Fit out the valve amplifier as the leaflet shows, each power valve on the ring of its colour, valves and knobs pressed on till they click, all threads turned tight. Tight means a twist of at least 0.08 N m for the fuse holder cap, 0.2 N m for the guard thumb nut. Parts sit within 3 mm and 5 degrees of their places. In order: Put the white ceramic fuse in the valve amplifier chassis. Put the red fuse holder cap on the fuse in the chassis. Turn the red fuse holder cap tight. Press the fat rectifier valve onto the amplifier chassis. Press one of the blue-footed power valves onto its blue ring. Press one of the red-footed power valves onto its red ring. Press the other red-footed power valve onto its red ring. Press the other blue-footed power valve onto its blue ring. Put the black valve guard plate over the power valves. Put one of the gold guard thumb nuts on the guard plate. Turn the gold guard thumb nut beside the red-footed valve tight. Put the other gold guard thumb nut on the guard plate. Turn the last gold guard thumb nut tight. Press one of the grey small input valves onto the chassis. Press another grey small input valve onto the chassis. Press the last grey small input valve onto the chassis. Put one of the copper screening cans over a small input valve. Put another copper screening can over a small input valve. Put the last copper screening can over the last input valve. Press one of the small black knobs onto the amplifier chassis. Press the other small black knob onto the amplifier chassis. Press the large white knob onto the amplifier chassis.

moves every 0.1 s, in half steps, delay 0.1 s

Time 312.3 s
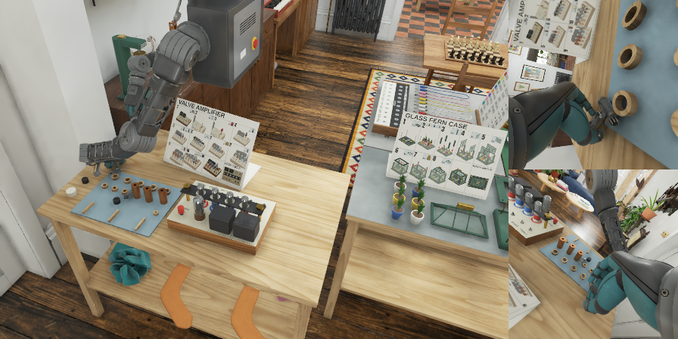C540 R382720603500600501482501402034t515522625i524572626m507571626r490540566e446671691 L349774587468582547417500444018t515476624i515430625m507457574r490460566e407686515

Lt500497500i500505500
Lt500497500i500505500
Lt500497500i501506500
Lt500497500i501506500
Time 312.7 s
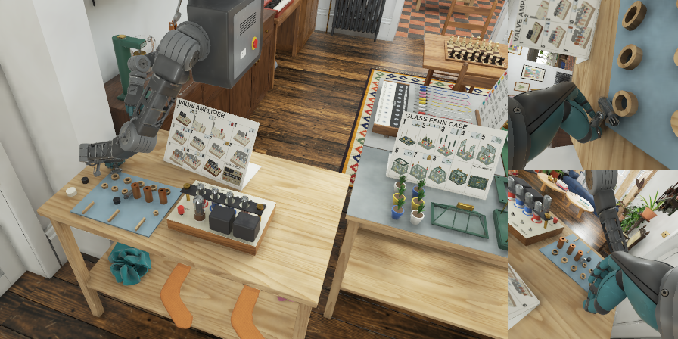C540 R382720603500600501482501402034t515522625i524572626m507571626r490540566e446671691 L349774587468582547417500444009t515471624i515437626m507457574r490460566e407686515

Lt500500499i500502499
Lt501491498i501509497m500500499r500500499
Lt502482495i503516494m500500497r500500497
Lt503477492i504521491
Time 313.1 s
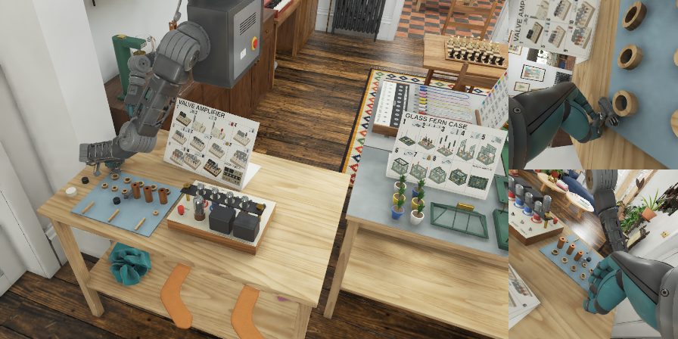C540 R382720603500600501482501402034t515522625i524572626m507571626r490540566e446671691 L349774587468582547417500444007t515471624i516440625m507457574r490460566e407686515

Lt502478492m500500497r500500497
Li503522491m500500497r500500497
Lm500500497
Lm500500497r500500497
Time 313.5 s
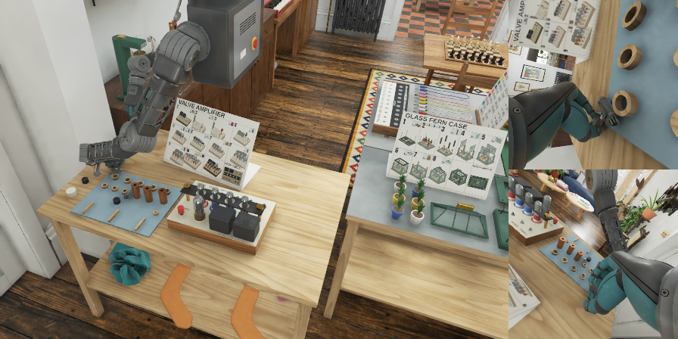C540 R382720603500600501482501402034t515522625i524572626m507571626r490540566e446671691 L349774587468582547417500444005t515469624i517441625m507457570r490460562e407686515

hold
Lm500500497r500499497
L500496500
L500490500m500500497r500499498
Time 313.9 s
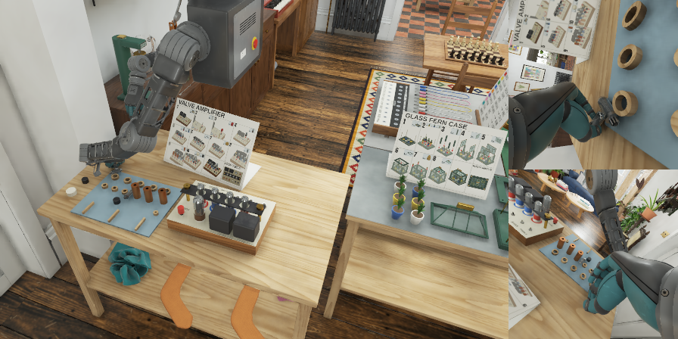C540 R382720603500600501482501402034t515522625i524572626m507571626r490540566e446671691 L349774587468582547417500444005t515469624i516440625m507456566r490459558e407686515

L502476499
L502460499
L512450493496498498500m500499499r500498499
L528444488492498495500e510482438
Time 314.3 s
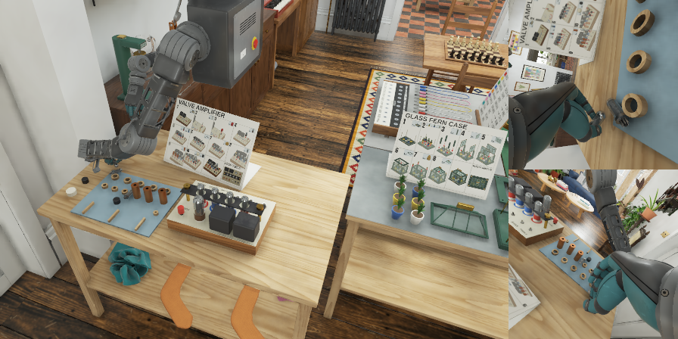C540 R382720603500600501482500402034t515522625i524572626m507571626r490540566e446671691 L350767587468583546417499444005t515469624i516440625m507456564r490458556e408685511

L553448480485498490500
L576456471479496484500
L595470465475496482500
L607480457472496480500
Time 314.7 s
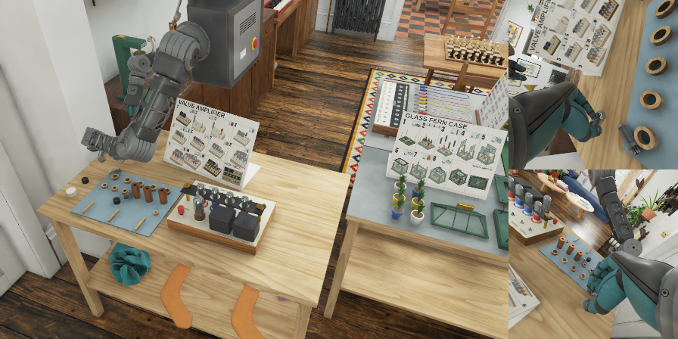C540 R382720603500600500482500402034t515522625i524572626m507571626r490540566e446671691 L362758582474590535419499441006t515469624i516440625m507455563r490457555e411681497

L611486455470494476500
L613488456470494476500
L613488456470494476500
L613488456470494476500
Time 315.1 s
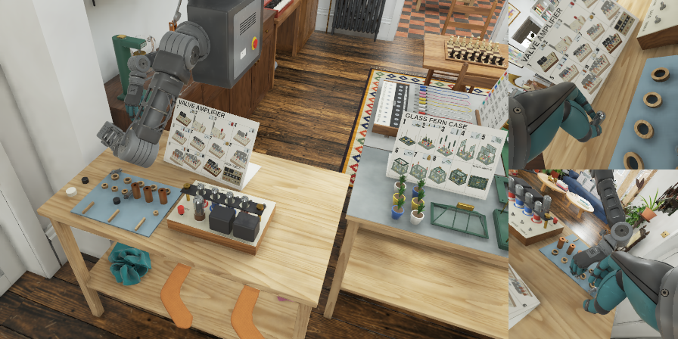C540 R382720603500600500482500402034t515522625i524572626m507571626r490540566e446671691 L387755572488598513421498439006t515469624i516440625m507455563r490457555e416675485

L612488457471494475500
L613488456470494473500
L613490456470494473500
L612490454471494475500
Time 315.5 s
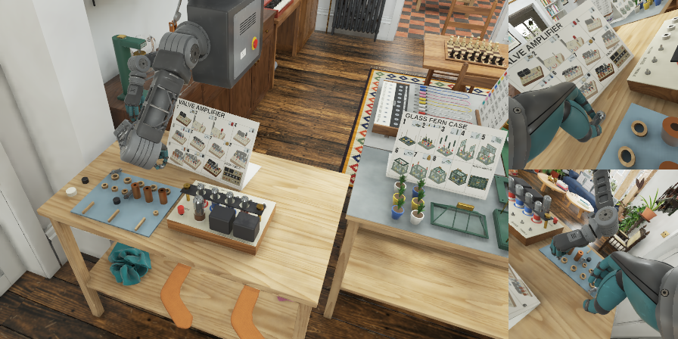C540 R382720603500600501482500402034t515522625i524572626m507571626r490540566e446671691 L411753561505600492424499435006t515469624i516440625m507455563r490457555e421671478

L613490456471494475500
L612490454470494473500
L612492457470494473500t503479492
L613492456472494472500
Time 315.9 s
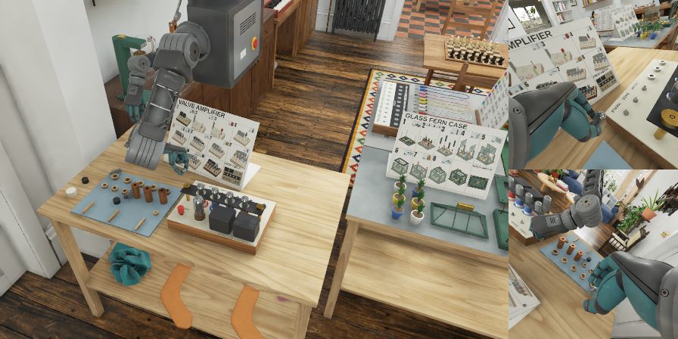C540 R382720603500600501482500402034t515522625i524572626m507571626r490540566e446671691 L436750551524593472426498432006t515469624i516440625m507455563r490457555e425668474

L612492454472494472500
L612492454472494472500
L614492453472494472500
L614492453472494472500
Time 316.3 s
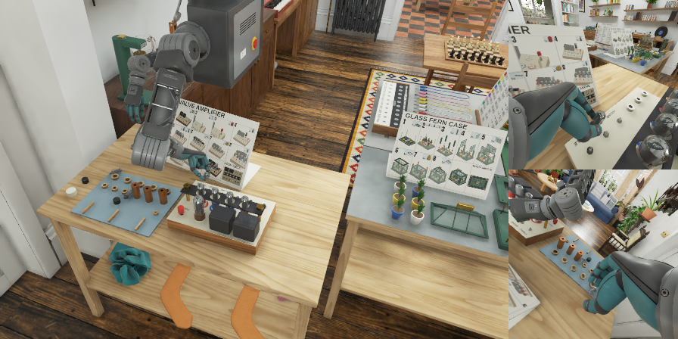C540 R382720603500600501482500402034t515522625i524572626m507571626r490540566e446671691 L460748541542579456429498429006t516469624i516440625m507455563r490457555e430667472

L609496456475494473500
L599504460479494476500
L583514467482496481500
L562522475485496486500
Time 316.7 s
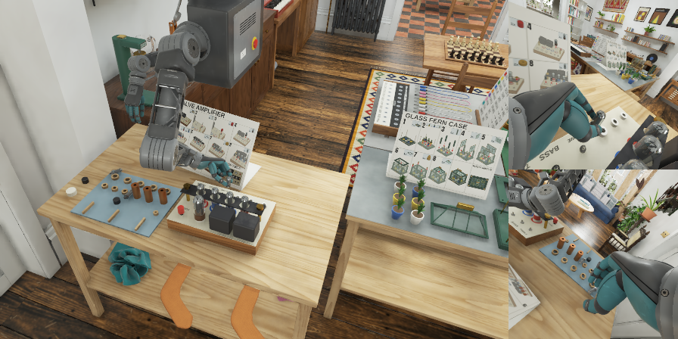C540 R382720603500600501482501402034t515522625i524572626m507571626r490540566e446671691 L483748532557561445432499427006t516469624i516440625m507455563r490457555e437667470

L539524484489498490500
L517524493
L503518498
L500510500
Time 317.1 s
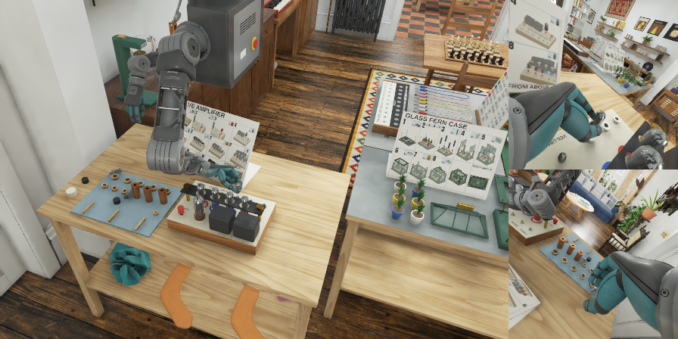C540 R382720603500600501482501402034t515522625i524572626m507571626r490540566e446671691 L490752529562554442433498426006t516469624i516440625m507455563r490457555e440670472

hold
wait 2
L499500498
L500504493502500499500
L499506491
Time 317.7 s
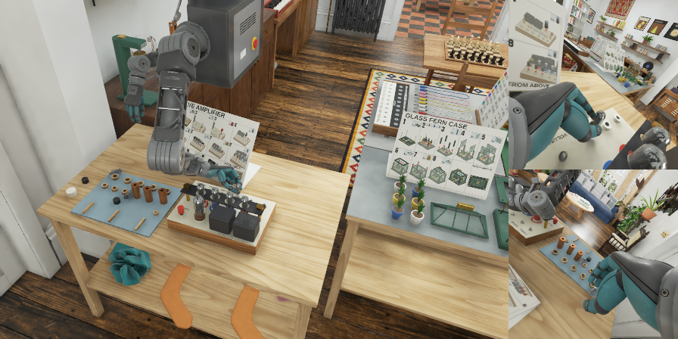C540 R382720603500600501482501402034t515522625i524572626m507571626r490540566e446671691 L490753529561554442433498426006t516469624i516440625m507455563r490457555e441671473

L499506491502500499500
L500506496
L501508497
L500508500
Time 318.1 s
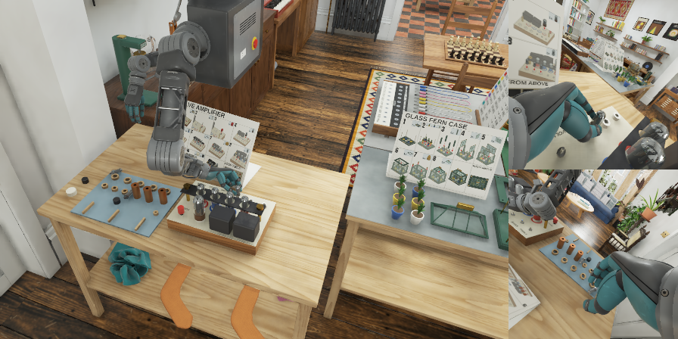C540 R382720602500600501482501402034t515522625i524572626m507571626r490540566e446671691 L490754527562554443432499426006t516469624i516440625m507455563r490457555e441671473

L501510502
L500510500
L500510500
L500510500
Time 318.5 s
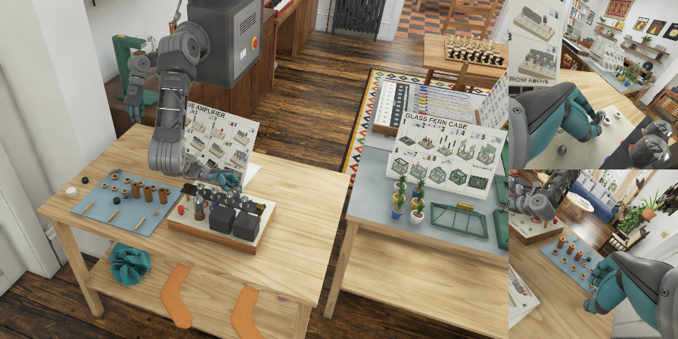C540 R382720603500600501482501402034t515522625i524572626m507571626r490540566e446671691 L490756527562554443433499426006t516469624i516440625m507455563r490457555e441672473

L500510500
L500500500
hold
hold
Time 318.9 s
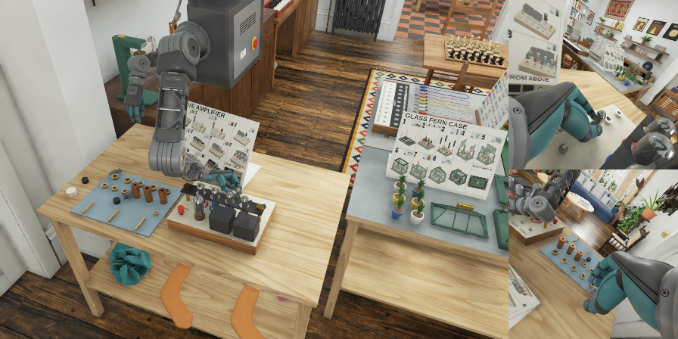C540 R382720603500600501482501402034t515522625i524572626m507571626r490540566e446671691 L490757527562554443433500426006t517469624i516441625m507455563r490457555e441672474

hold
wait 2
Lt502477492
Lt503469487i506529485
Lt503468486i506531484
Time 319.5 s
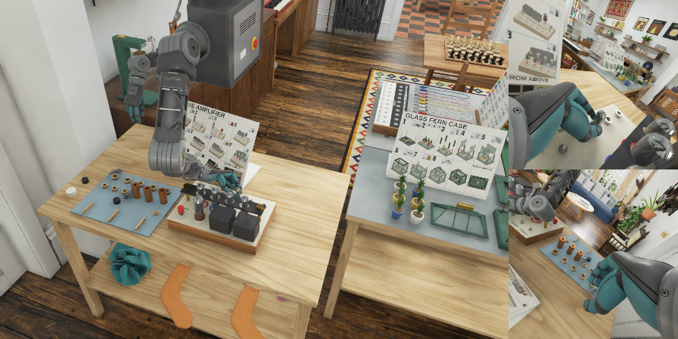C540 R382720603500600501482501402034t515522625i524572626m507571626r490540566e446671691 L490757527562554443433499426006t516469624i516441625m507455563r490457555e441672474

hold
L498502501501500502500
L498504501
L497508499
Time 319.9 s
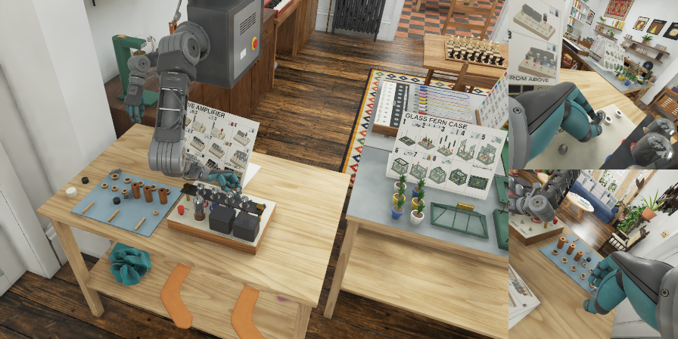C540 R382720602500600501482501402034t515522625i524572626m507571626r490540566e446671691 L490757527561555443433499426005t516469624i516441625m507455563r490457555e441672474

L497512499
L497514499
L497516499
L495520499
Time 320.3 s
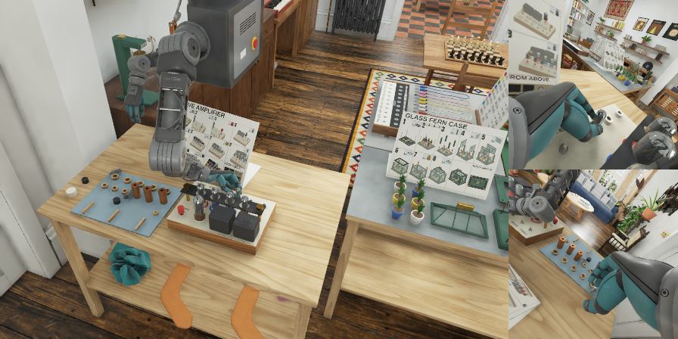C540 R382720602500600501482501402034t515522625i524572626m507571626r490540566e446671691 L490758527562554443433500426005t519468624i516441625m507455563r490457555e441672474

L494522497
L495522496
L500500500500500500500
L502498499501500502500
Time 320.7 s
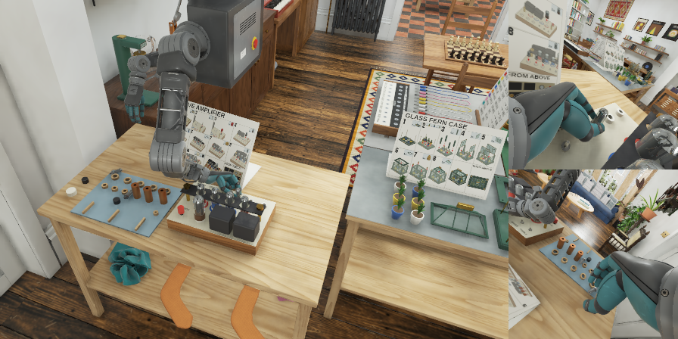C540 R382720602500600501482501402034t515522625i524572626m507571626r490540566e446671691 L489759528562554443433500426005t522468624i516441625m507455563r490457555e441673475

hold
L500502500
hold
hold
L500500500
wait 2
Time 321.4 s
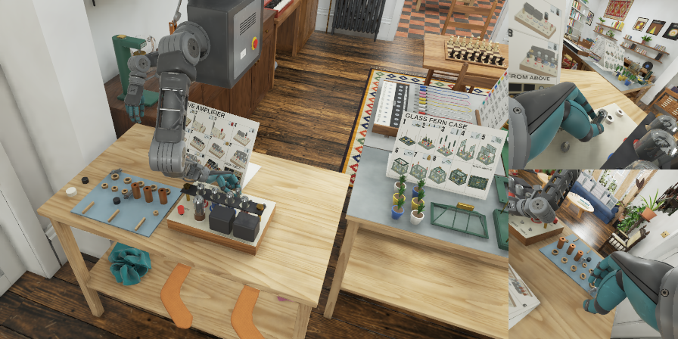C540 R382720602500600501482501402034t515522625i524572626m507571626r490540566e446671691 L490759527562555444432500426005t520468624i516441625m507455563r490457555e441673475

hold
L500500500t500469486
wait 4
Lt500482494i503518493
Lt500498500i500502500
Lt500502500i500498500
Lt500503500i500496500
